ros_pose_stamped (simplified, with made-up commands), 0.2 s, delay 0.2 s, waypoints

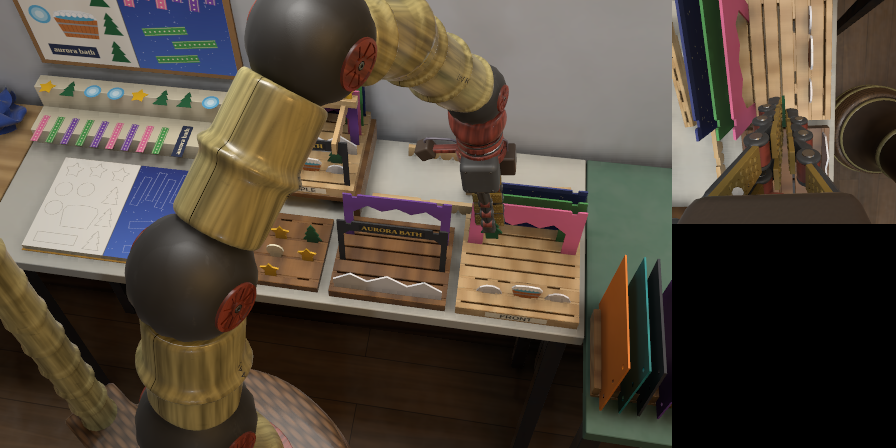R 590 18 164, 10 -13 -99, -83 -56 -1, 2. Base. Camera -62 -368 1172, 39 45 -81, 70 -71 -6
pose: {position: {x: 0.5902, y: 0.0178, z: 0.1643}, orientation: {x: 0.879, y: -0.470, z: 0.073, w: 0.033}}
gripper: {position: 0.0022}
base: {forward: 0.0000, left: 0.0000, turn_left: 0.000}

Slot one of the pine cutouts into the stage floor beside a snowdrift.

pose: {position: {x: 0.6316, y: -0.0675, z: 0.1143}, orientation: {x: 0.878, y: -0.470, z: 0.085, w: 0.041}}
gripper: {position: 0.0000}
base: {forward: 0.0006, left: 0.0003, turn_left: 0.000}
